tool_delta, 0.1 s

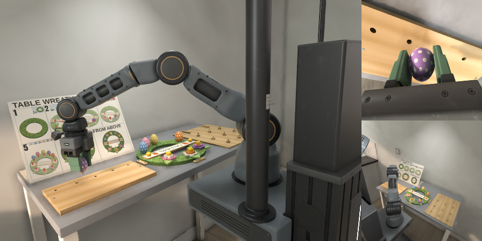R -345 288 749, 0 100 0, 27 0 96, 36. Base. Camera 347, -1 21 98, 100 6 0

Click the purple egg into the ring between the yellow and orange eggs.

R484546483500500498491 B500500500
